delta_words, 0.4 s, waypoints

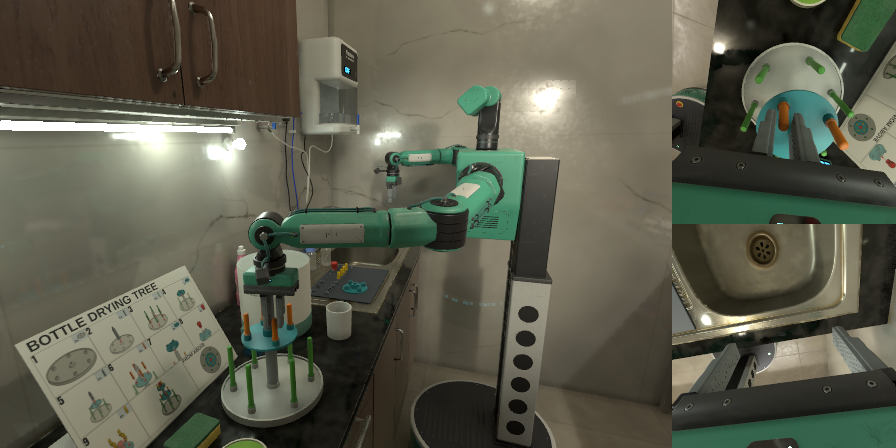R 292 320 1884, 0 100 0, 35 0 94, 110. L -145 395 731, 0 100 0, -99 0 16, 19. Base. Camera 609, 0 23 97, 100 2 0

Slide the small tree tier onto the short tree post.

R right 1 tipaway 0 L right 1 up 7 tipaway 0 open 5 B500500500
